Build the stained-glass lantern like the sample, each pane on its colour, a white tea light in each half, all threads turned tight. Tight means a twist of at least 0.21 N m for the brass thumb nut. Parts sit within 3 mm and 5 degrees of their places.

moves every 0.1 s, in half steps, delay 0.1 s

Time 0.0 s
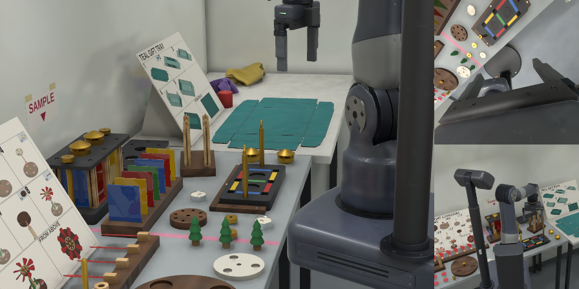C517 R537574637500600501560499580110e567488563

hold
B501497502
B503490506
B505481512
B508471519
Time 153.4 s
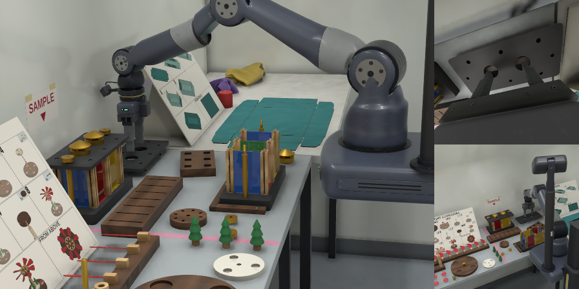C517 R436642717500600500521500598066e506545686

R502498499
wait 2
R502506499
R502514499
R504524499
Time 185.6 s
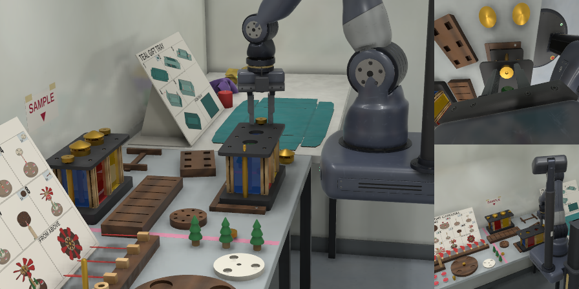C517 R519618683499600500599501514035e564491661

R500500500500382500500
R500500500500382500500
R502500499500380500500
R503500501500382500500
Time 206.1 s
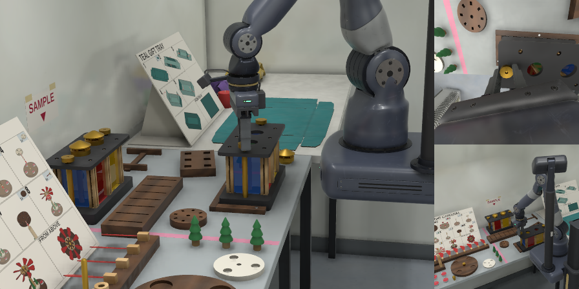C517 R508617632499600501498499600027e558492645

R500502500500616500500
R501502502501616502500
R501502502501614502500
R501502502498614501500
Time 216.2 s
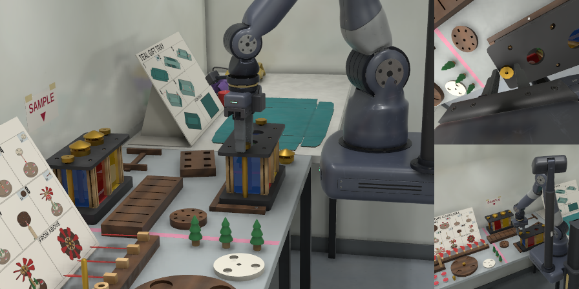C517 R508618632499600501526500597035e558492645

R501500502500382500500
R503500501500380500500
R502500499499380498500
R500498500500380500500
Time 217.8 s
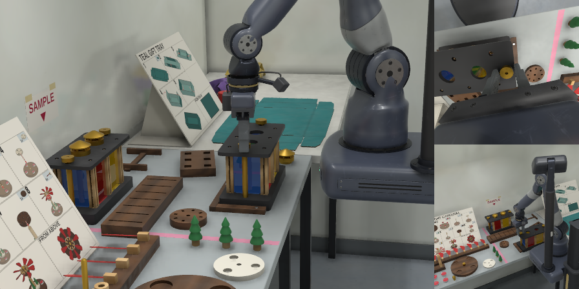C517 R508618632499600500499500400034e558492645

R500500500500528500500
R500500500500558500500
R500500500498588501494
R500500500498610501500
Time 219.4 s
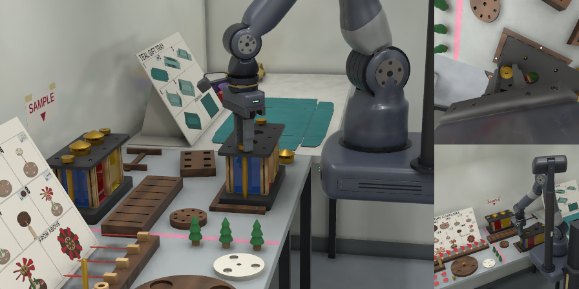C517 R508618632500600501465499594027e557492645

R500500500500620500500
R500500500498618501500
R500500500498618501500
R500500500498618501500
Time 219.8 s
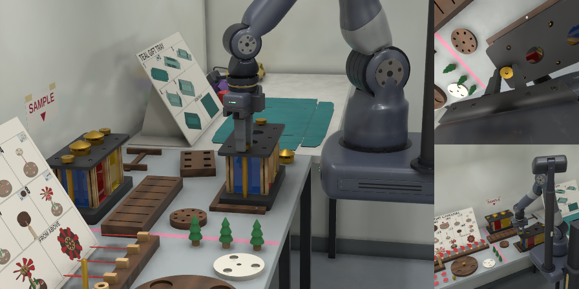C517 R508618632500600501551500586027e557492645

R500500500499620503500
R500500500501618502500
R500500500498618501500
R500500500498618501500
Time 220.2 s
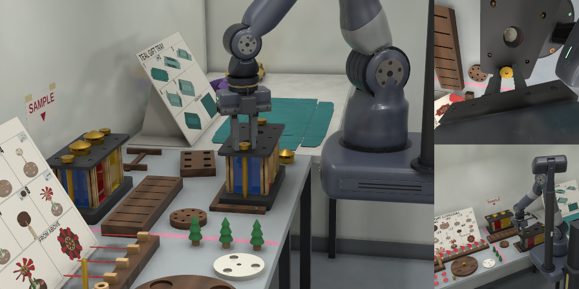C517 R508618632500600501599500515027e557492645

R500500500501618502500
R500500500501612502500
R500500500501598502500
R500500500499576503500
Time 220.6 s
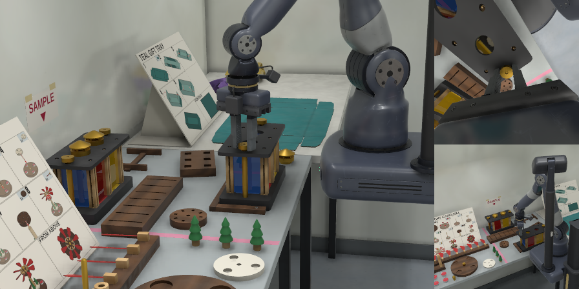C517 R508618632500600501575501433027e557492645

R500500500499544503500
R500500500500516500500
R500500500500502500500
hold
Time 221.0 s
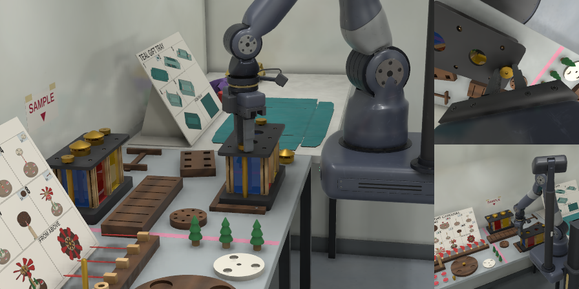C517 R508618632499600500546501411027e558492645

R500500500500494500510
R500500500500470500508
R501500502500440500500
R501500504500412500500
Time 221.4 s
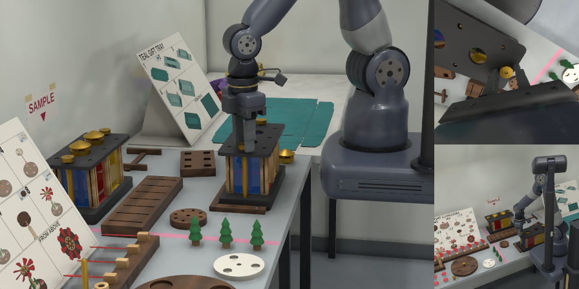C517 R508618631499600501554501416035e557492645

R501500502500392500500
R501498502500384500500
R503498501500380500500
R503500501500382500500
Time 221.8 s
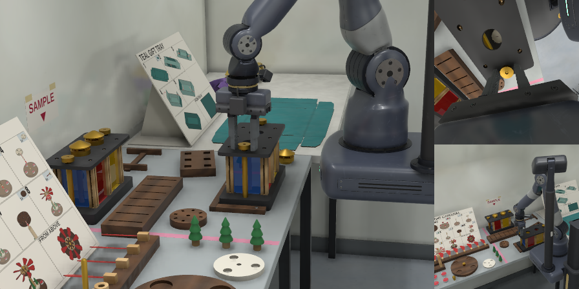C517 R508618632499600501597501476035e557492645

R500500500500380500500
R500500500499380498500
R501498502499384498500
R501498502500384500500
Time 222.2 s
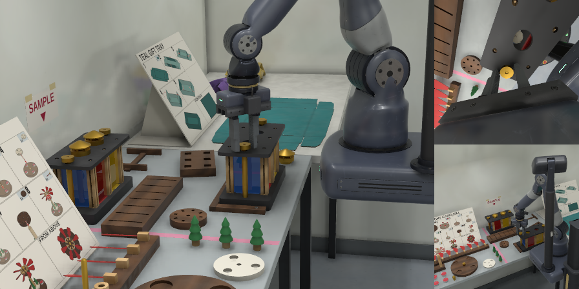C517 R508618632499600500579500561035e557492645

R501500502500380500500
R501500502500380500500
R501500502500382500500
R502498499500380500500
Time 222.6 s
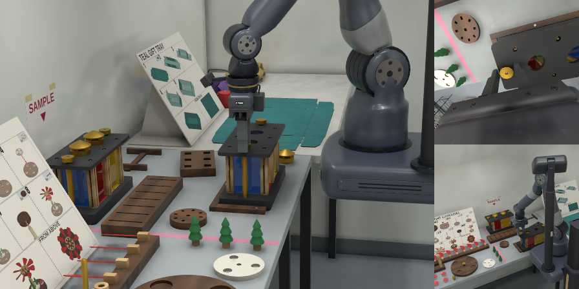C517 R508618632499600500505500600035e557492645

R502500499500380500500
R501500502500382500500
R501500502500382500500
R501498502500382500500
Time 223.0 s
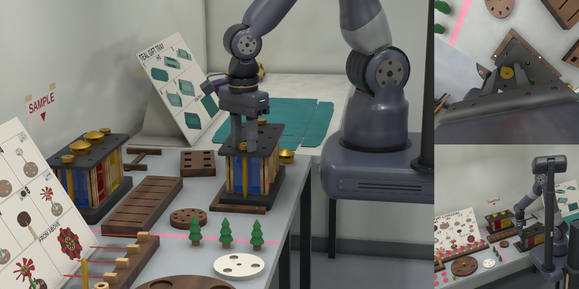C517 R508618632499600500425500566035e557492645

R501498502500382500500
R501498502500382500500
R500500500500382500500
R500500500501382502500
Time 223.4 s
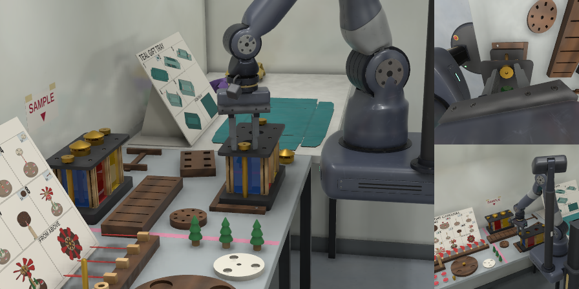C517 R508618632500600500401500483035e557492645

R501500502501382502500
R501498502500382500500
R501498502500384500500
R501500502500400500500
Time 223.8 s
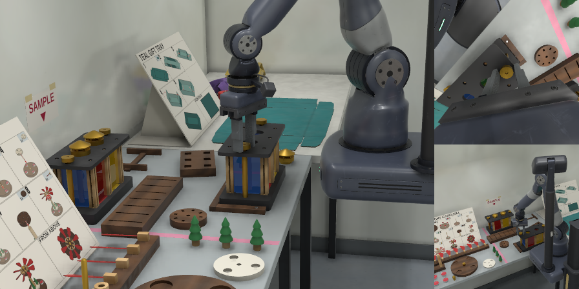C517 R508618632499600500450500414035e558492645

R503500501500424500487
R501500502500458500500
R501500502500492500500
R501500502500528500500
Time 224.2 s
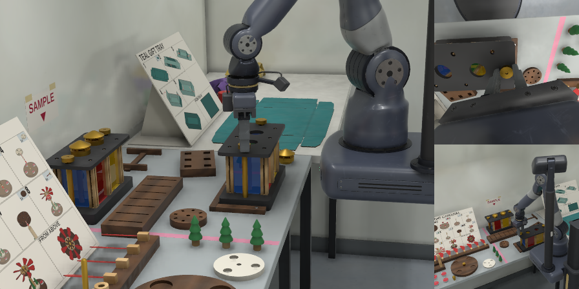C517 R508618632499600500504500400027e558492645

R501500502500558500500
R501500502500586500494
R501500502500606500500
R501500502500616500500
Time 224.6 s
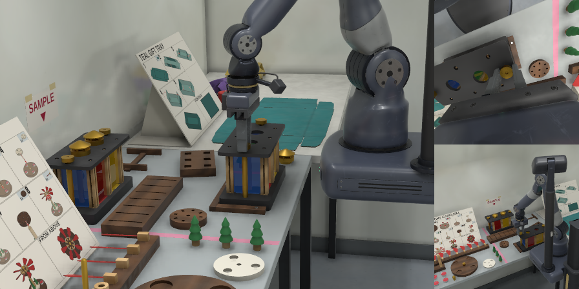C517 R508618632499600500465500406027e557492645

R501500502500618500500
R501500502500620500500
R501500502500620500500
R501500502500620500500
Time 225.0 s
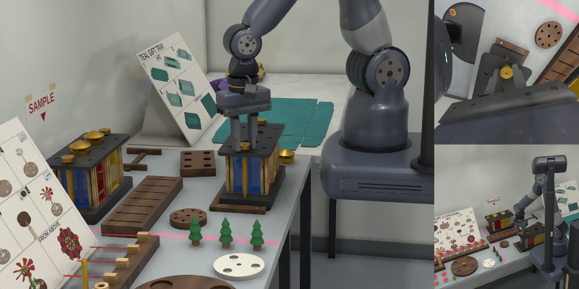C517 R508618632499600500406500466027e557492645

R501500502500620500500
R501500502500618500500
R501500502501620502500
R501500502501616502500
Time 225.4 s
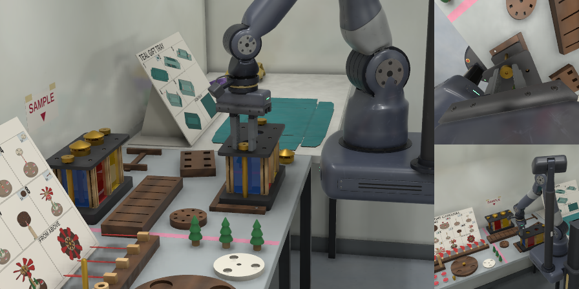C517 R508618632500600500415500553027e557492645

R501500502500620500500
R501500502500620500500
R501500502500618500500
R501500502501618502500
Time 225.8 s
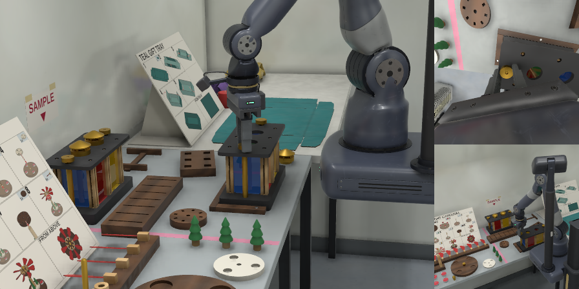C517 R508618632500600501487499599027e557492645

R501500502501618502500
R501500502500618500500
R501500502498618501500
R501500502501618502500
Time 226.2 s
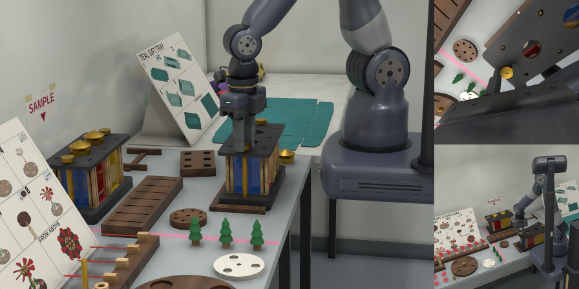C517 R508618632500600501569500573027e557492645

R501500502501620502500
R501500502498618501500
R501500502498620501500
R501500502501618502500
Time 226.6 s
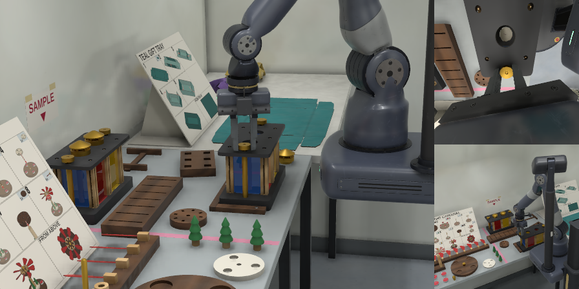C517 R508618632500600500600500493027e557492645

R501500502501616502500
R501500502501600502500
R501500502500576500500
R501498502500544500500
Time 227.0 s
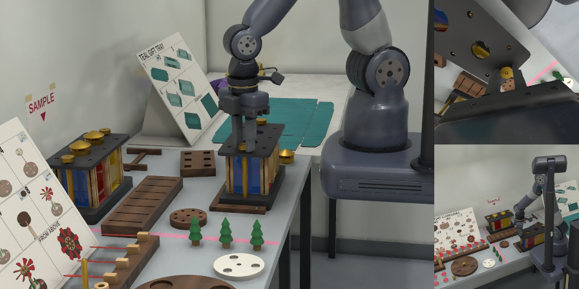C517 R508618632499600500563501422027e557492645

hold
hold
hold
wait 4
R501498502500470500510
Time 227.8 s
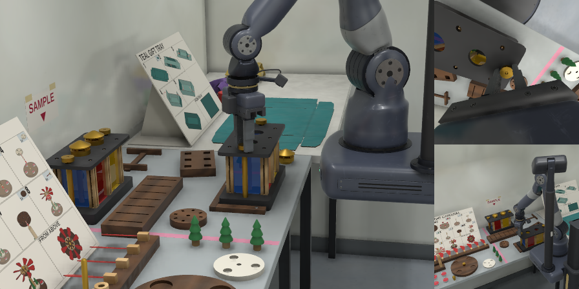C517 R508618632499600500546501411027e557492645

R501498502500438500508
R501498502500412500500
R503498501500394500500
R503500501500386500500
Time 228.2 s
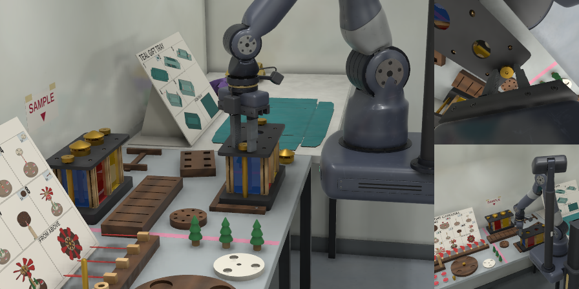C517 R508618632499600500577501437035e557492645

R500500500500384500500
R500500500500384500500
R501500502500384500500
R501498502500384500500
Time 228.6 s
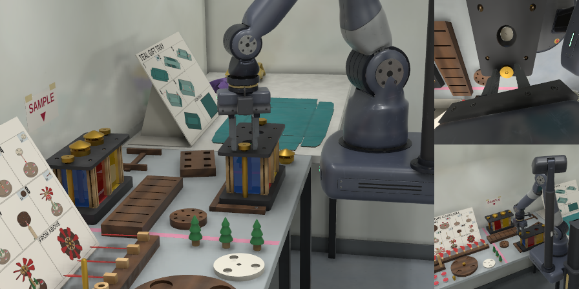C517 R508618632499600500598501518035e557492645

R501498502500384500500
R501500502500384500500
R503500501502386499500
R503500501502382499500
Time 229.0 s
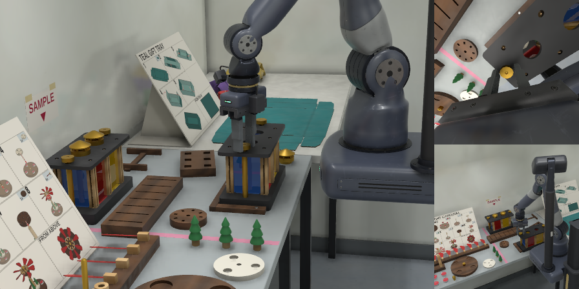C517 R508618632499600500551501586035e558492645

R500498500500384500500
R501500502499384498500
R501500502500386500500
R501500502500384500500
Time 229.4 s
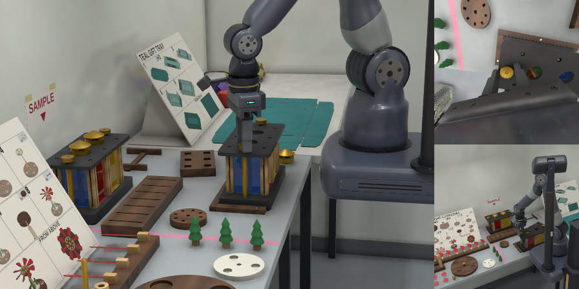C517 R508618632499600500466500594035e557492645

R501498502500382500500
R500498500500386500500
R500498500500382500500
R501500502502382499500
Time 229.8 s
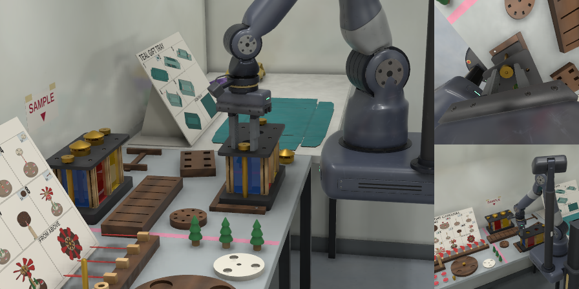C517 R508618632499600500406499535035e558492645

R501500502500384500500
R500500500500384500500
R501498502500386500500
R503498501500382500500
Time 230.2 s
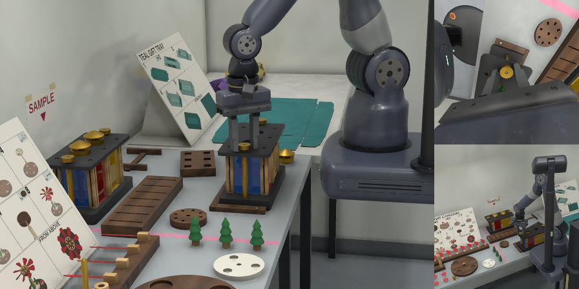C517 R508618632499600500413500451035e557492645

R501500502500388500500
R501500502500404500500
R501500502500426500500
R503498501500454500500
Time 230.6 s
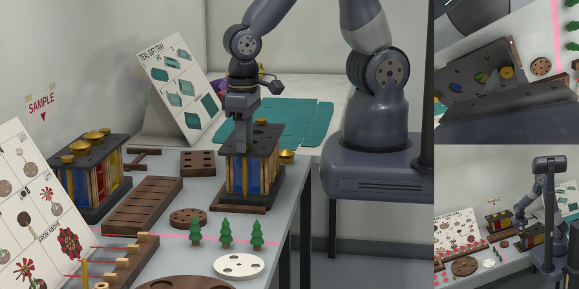C517 R508618632499600500475500403035e557492645

R500498500500482500465
R500500500
hold
hold
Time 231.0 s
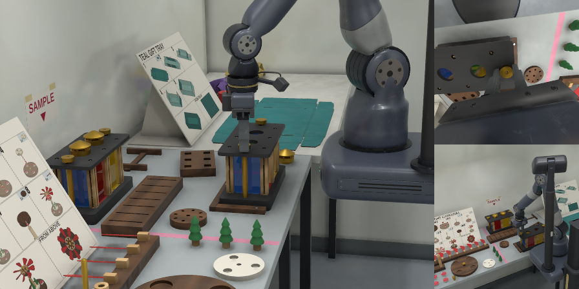C517 R508618632499600501497501400027e557492645

R503500501500506500500
R503500501500532500500
R503500501500562500500
R501500502500590500500
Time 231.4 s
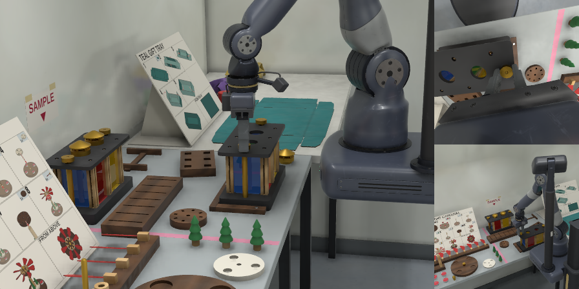C517 R508618632499600501487500401026e557492645

R501500502500606500500
R501500502501612502500
R503500501501614502500
R503500501498616501500
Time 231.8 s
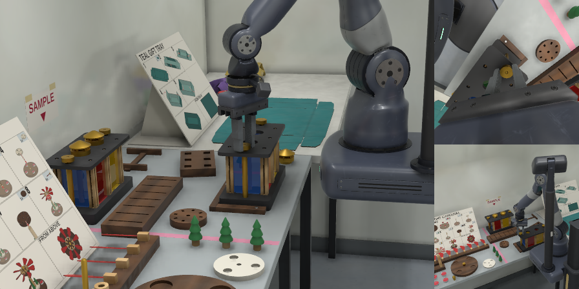C517 R508618632500600501424500435026e557492645

R501500502498614501500
R501500502500616500500
R501500502500614500500
R501500502500614500500
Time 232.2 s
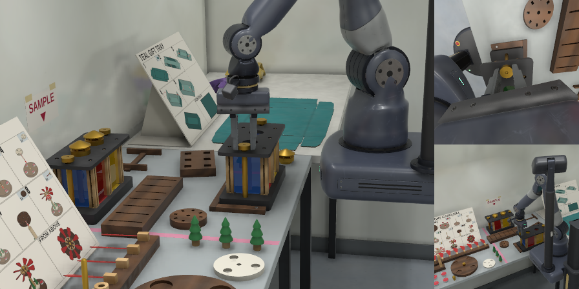C517 R508618632500600500401499516026e557492645

R501500502501616502500
R501500502501616502500
R501500502500616500500
R501500502500616500500
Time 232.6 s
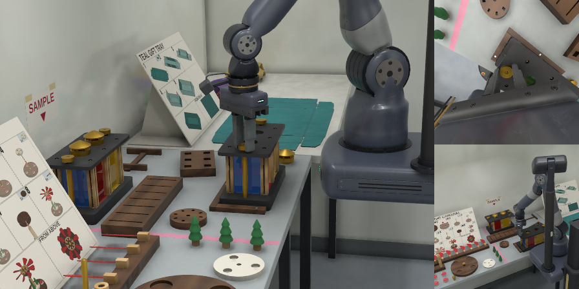C517 R508618632499600500447499585026e557492645

R501500502501614502500
R501500502501614502500
R501500502500616500500
R501500502500616500500
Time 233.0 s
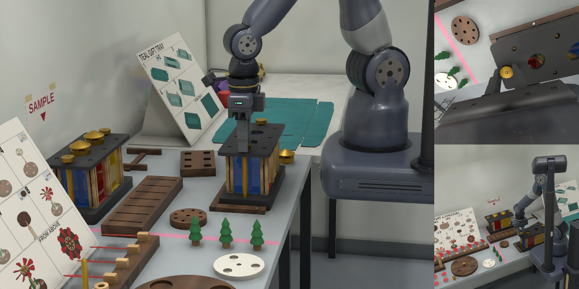C517 R508618632499600501531500595026e557492645

R501500502500612500500
R501500502501600502500
R501500502501586502500
R501500502500574500500
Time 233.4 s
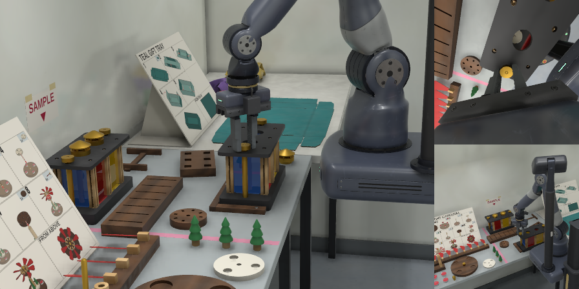C517 R508618632500600501590500543026e557492645

R501500502498562501500
R501500502498548501500
R501500502500538500500
R501500502500524500500
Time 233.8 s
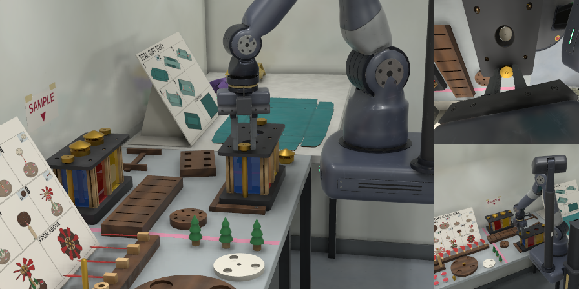C517 R508618632499600500600501499026e557492645

hold
hold
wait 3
R500502500
hold
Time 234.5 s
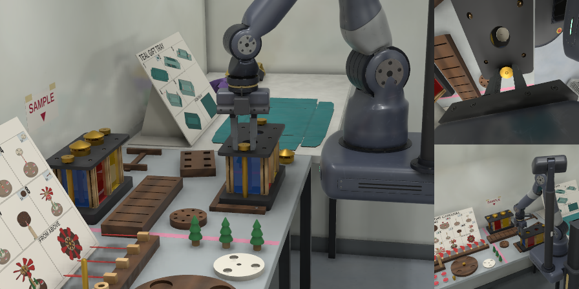C517 R508618632500600500599500489026e557492645

hold
R501500502500500500500
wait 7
R501500502500500500514
R500500500
R502500499500502500500
hold
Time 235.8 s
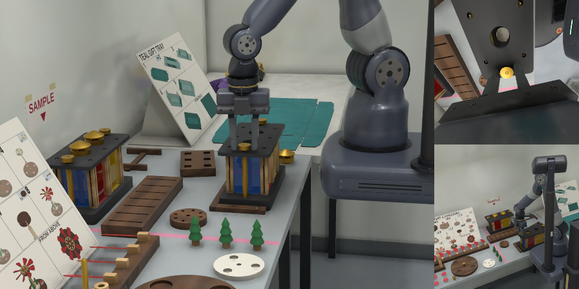C517 R508618632500600500599500489038e557492645

hold
hold
R501486513
R502474527500500500507
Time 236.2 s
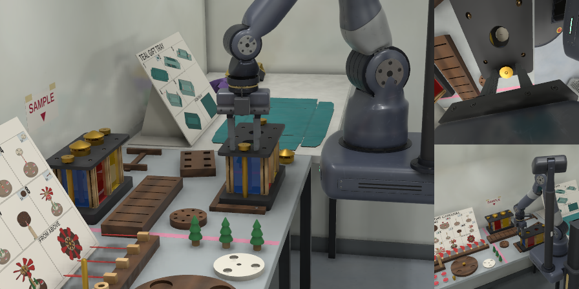C517 R508618632500600500599500488040e557492645

R504466562
R506464596500500500512
R509470619
R509480631500500500508
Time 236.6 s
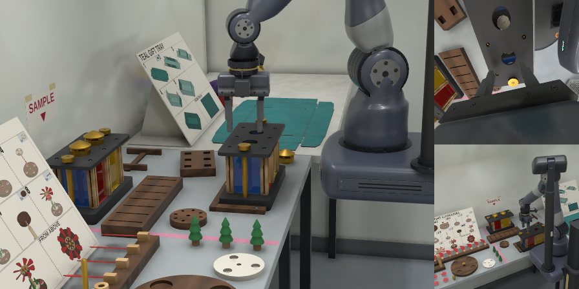C517 R509611647499600500599501488056e565490650

R509490638
R510500639
R510512639
R509522636502502499500
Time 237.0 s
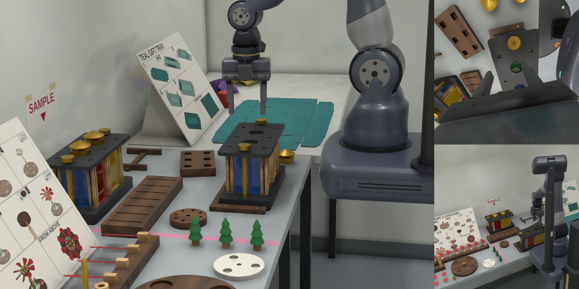C517 R511609676499600499599501488064e567490656

R508540634
R507558621
R507580602
R506596579
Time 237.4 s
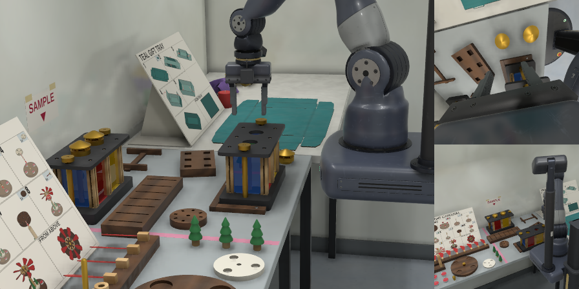C517 R513619703499600499599500487064e557494670

R503598548
R502588523
R500556506
R502528499
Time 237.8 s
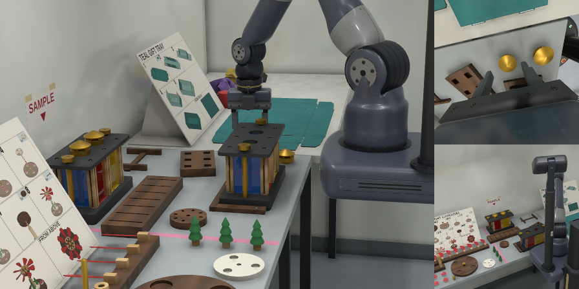C517 R513638712500600499599500487064e544504685

hold
R502502499
hold
hold
R501508497
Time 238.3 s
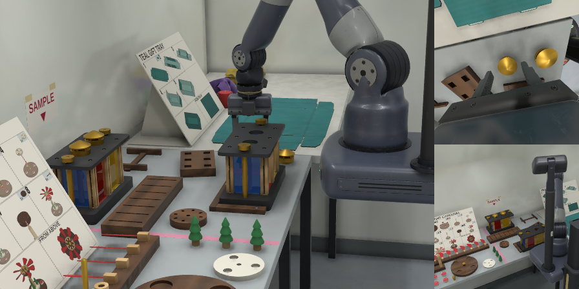C517 R513640712500600500599500487064e542506687

R501518497
R501530497
R501534497
R502530499
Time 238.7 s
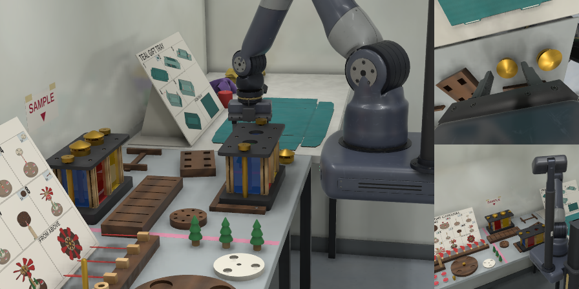C517 R513645712500600500599500487064e540508689

R502524499
R502512499
hold
hold
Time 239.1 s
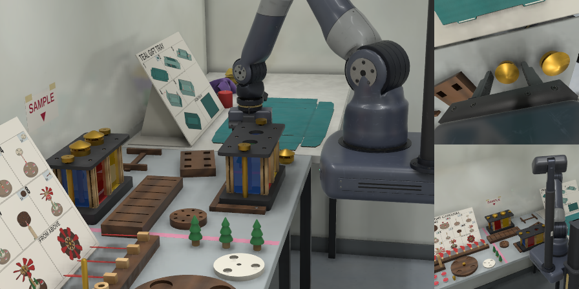C517 R514649712500600500599500487064e537512692

R500500500500500500460
R500500500500500500460
R500500500500500500460
R502498499500500500460
R502498499500500500490
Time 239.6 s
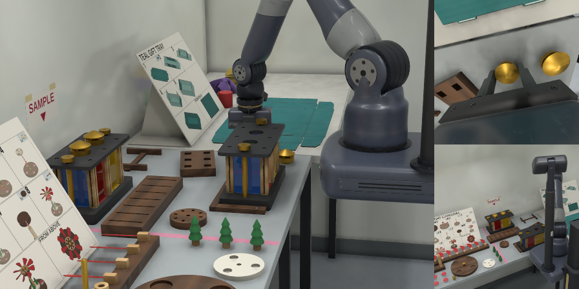C517 R513649712500600500599500487047e537512692

R502500499500500500490
R500500500500500500490
hold
hold
hold
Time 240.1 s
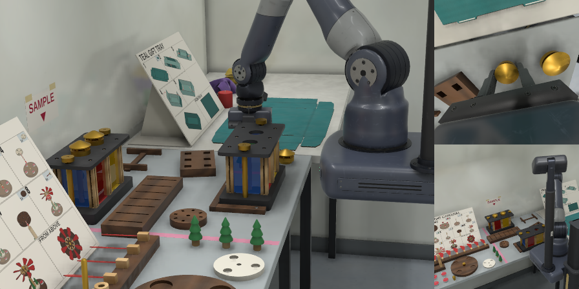C517 R513649712500600500599500487046e537512692

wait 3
R502484499
R502466499
R501436497
R502410493
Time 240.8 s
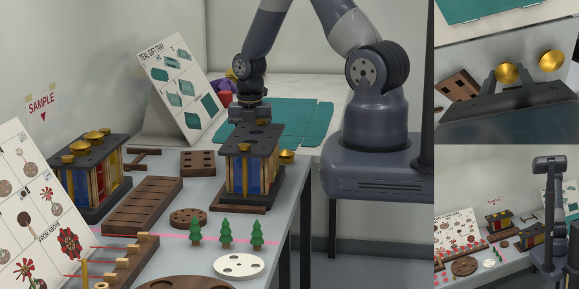C517 R513645712500600500599500487046e539510690

R500388478
R500386461
R499392441
R498410422
